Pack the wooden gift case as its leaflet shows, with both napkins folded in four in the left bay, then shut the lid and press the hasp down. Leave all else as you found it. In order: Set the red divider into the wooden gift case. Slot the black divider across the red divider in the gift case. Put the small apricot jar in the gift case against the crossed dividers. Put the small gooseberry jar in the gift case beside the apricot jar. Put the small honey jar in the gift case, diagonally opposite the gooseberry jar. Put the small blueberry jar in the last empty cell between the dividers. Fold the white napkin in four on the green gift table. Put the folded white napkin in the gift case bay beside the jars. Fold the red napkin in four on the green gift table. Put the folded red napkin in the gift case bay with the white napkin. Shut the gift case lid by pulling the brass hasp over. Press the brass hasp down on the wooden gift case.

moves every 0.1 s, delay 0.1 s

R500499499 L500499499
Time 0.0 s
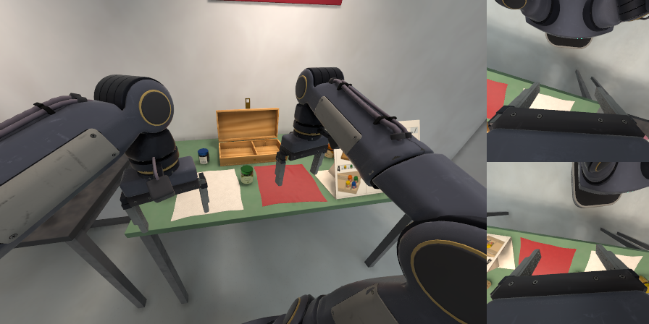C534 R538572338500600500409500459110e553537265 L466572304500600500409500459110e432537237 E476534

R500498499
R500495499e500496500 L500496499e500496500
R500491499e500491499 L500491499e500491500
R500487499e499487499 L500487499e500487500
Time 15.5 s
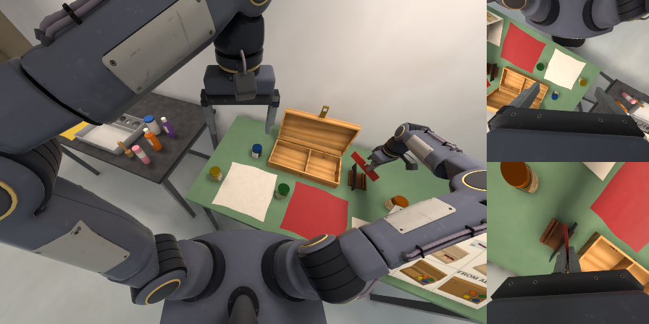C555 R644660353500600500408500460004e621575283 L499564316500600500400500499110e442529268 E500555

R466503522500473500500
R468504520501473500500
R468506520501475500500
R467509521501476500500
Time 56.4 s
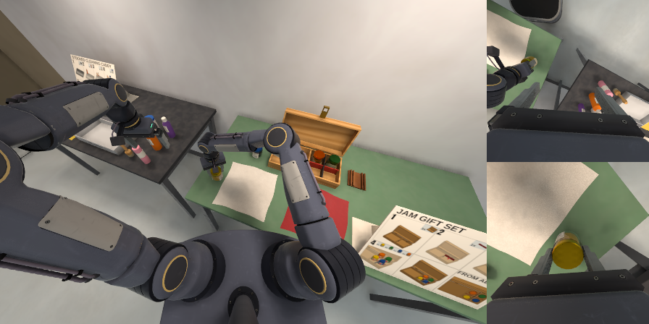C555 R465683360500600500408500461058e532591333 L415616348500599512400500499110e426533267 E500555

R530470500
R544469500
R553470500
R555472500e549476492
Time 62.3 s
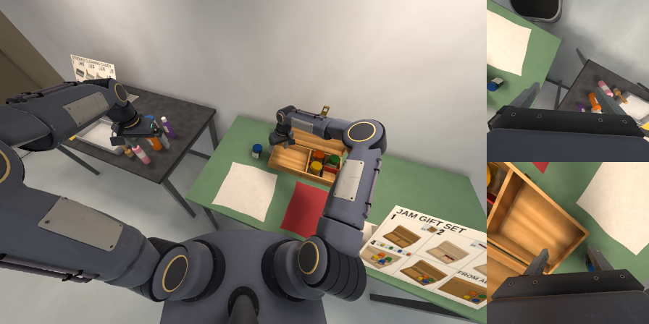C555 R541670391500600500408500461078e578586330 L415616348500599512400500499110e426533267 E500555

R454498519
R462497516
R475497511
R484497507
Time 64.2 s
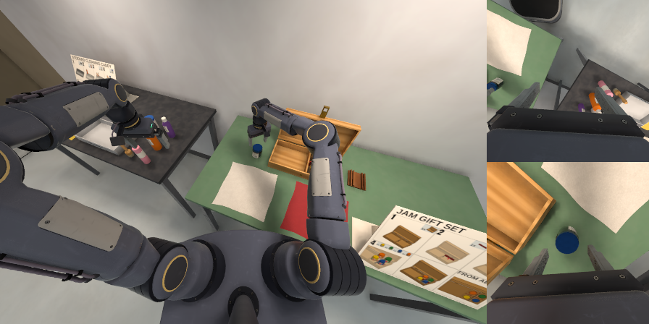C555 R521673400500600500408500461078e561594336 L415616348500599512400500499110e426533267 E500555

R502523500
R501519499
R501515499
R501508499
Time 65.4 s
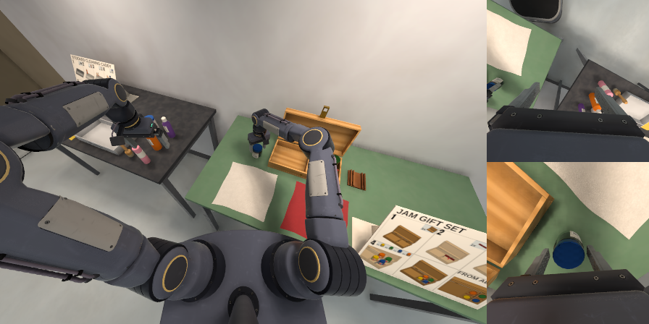C555 R521683400500600500408500462059e561600337 L415616348500599512400500499110e426533267 E500555

hold
hold
hold
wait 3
R502487498
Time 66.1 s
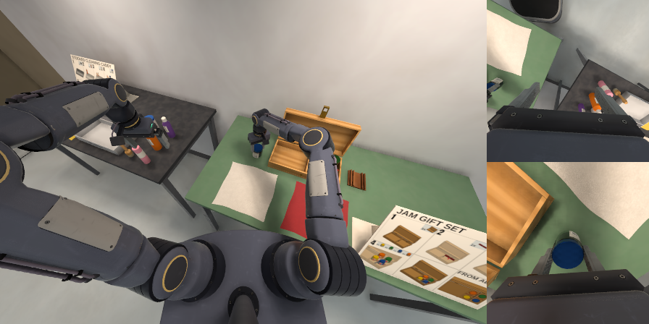C555 R521683400500600500408500462057e561600337 L415616348500599512400500499110e426533267 E500555

R506474496
R512457494
R520450490
R530450486
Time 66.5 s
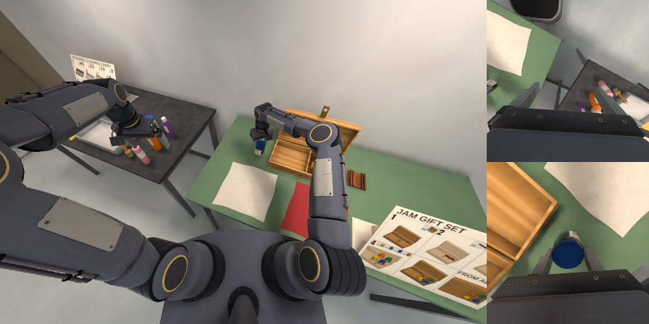C555 R526669398500600500408500462057e566589334 L415616348500599512400500499110e426533266 E500555

R539455482e537469480
R547468479
R553477477
R556485475
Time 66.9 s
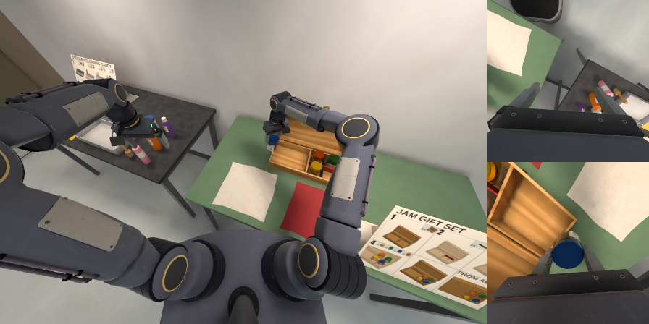C555 R544655390500600500408500462057e582577324 L415616348500599512400500499110e426533267 E500555

R557489475
R556492475e535487470
R555492476500500500500e532489470
R556492476e528489469
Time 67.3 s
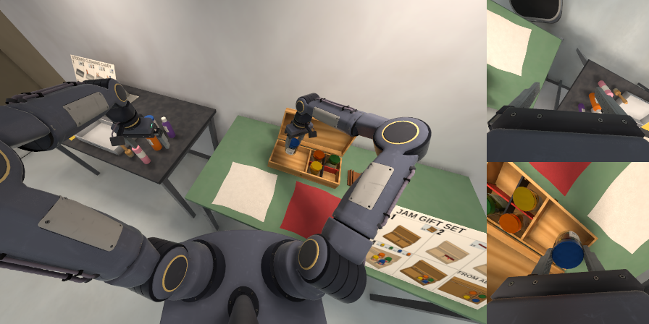C555 R567652381500600500408500461057e597570312 L415616348500599512400500499110e426533267 E500555

R557491475e525489468
R556492475e522491468
R556492475e520492469
R556495475
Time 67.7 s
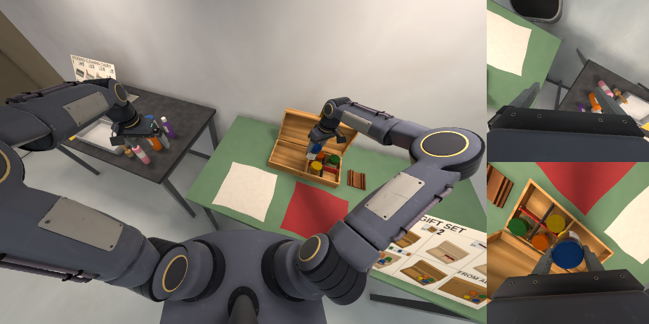C555 R591649371500600500408500461057e607566298 L415616348500599512400500499110e425533267 E500555

R555499475
R550513476
R542526479 L499500499
R528536485
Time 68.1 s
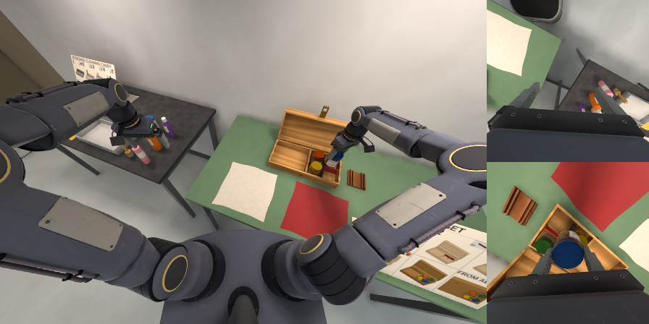C555 R612654362500600500408500462057e613566289 L415616348500599512400500499110e425533267 E500555

R515538490e513519501
R505530495
R501519497
R500508499
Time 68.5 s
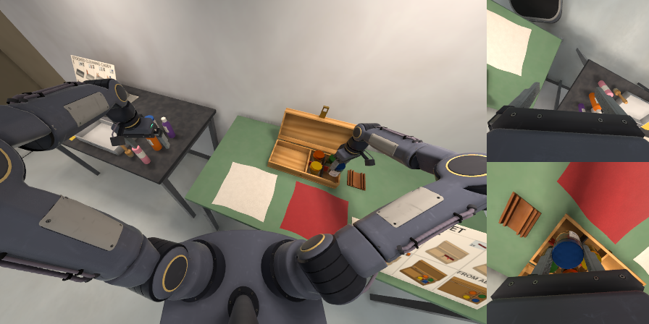C555 R616668359500600500408500462057e617573290 L415616348500599512400500499110e425533267 E500555

hold
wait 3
R499498499
R498498499
hold
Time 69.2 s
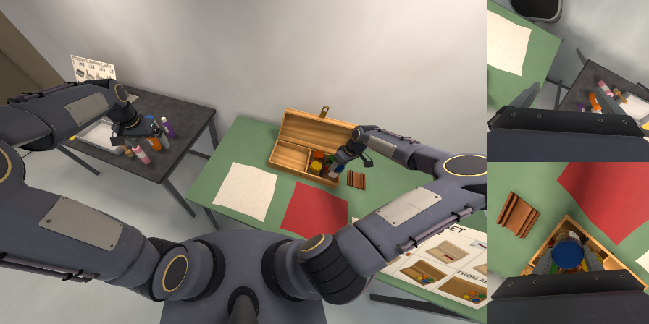C555 R616669359500600500408500462057e617573290 L415616348500599512400500499110e425533267 E500555

hold
hold
R499500498505500502500
R500504498509500504500
R500512497508500503500
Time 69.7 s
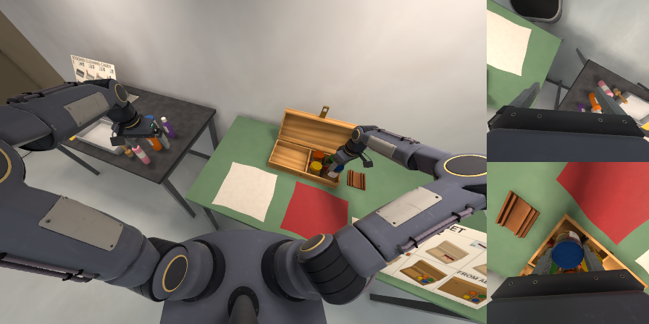C555 R616669359498600505408500462057e619573287 L415616348500599512400500499110e425533267 E500555

R500519498504500502500
R499522498
R500520499501500500500
R499515499
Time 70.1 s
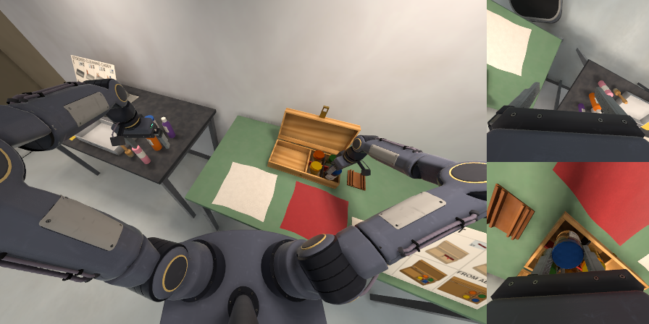C555 R616677359496599510408500461057e621577287 L415616348500599512400500499110e425533267 E500555

R499511499500500500513
hold
R500503499
hold
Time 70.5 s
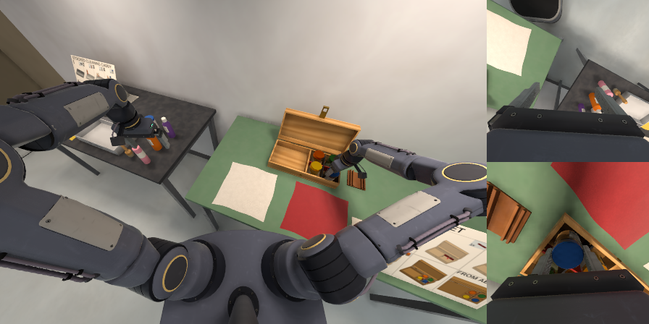C555 R616681359496599510408500461067e621579289 L415616348500599512400500499110e426533267 E500555

hold
hold
R499487499
R499477499
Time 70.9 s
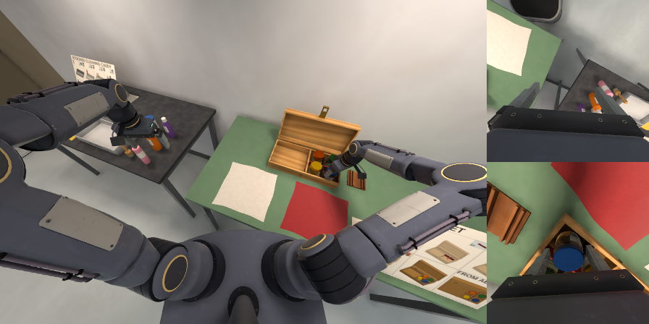C555 R616682359496599510408500461070e621578288 L415616348500599512400500499110e425533267 E500555

R499476499e498489492
R499483499500498500468 L501500498500500500460
R495487499500490500500 L508500496499502500460
R489489499499479500500 L517500492498503500460
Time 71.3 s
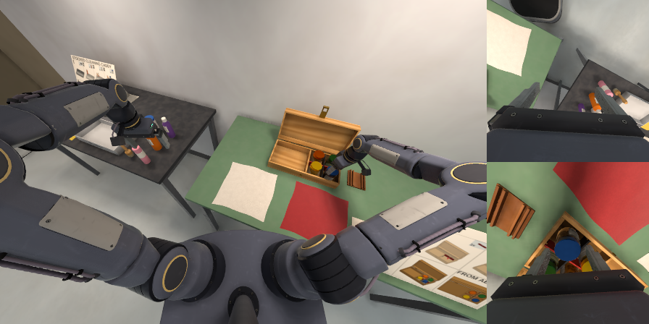C555 R616673359496599510409500459070e620574286 L415616348500599512400500499110e426533267 E500555

R481490498499471499500 L528504488496504500500
R474490499499468499500 L538509485495505500460
R469491499499468499500 L546516482495505500460
R467493499499468499500e498502507 L551520480496505500468
